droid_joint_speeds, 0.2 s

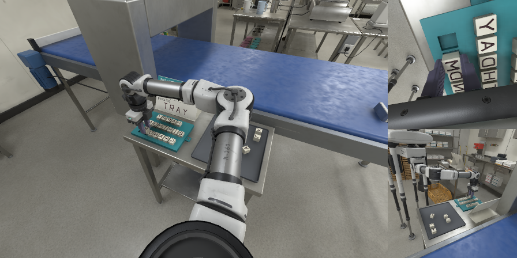R joints 20 98 -96 90 -82 84 3, 751 233 42, 0 1 -100, 91 -41 0, 25. Torso joints 607. Base. Head 2 46. Camera 251 3 560, 70 2 -72, 3 -100 0

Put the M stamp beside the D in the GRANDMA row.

[0.00, -0.03, -0.04, 0.00, -0.03, -0.04, 0.00, 1.00, 0.000, 0.000, 0.000, 0.00, 0.00, 0.00]
